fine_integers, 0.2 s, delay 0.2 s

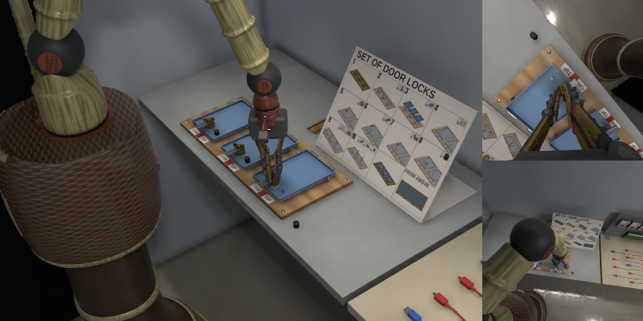R 477 -155 890, 0 0 -100, -90 43 0, 11. Base. Camera 86 -1443 1959, 19 77 -61, 95 -31 -10
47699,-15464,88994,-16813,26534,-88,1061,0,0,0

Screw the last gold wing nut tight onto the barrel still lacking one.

47674,-15535,89037,-3197,31217,-1,0,1,3,0
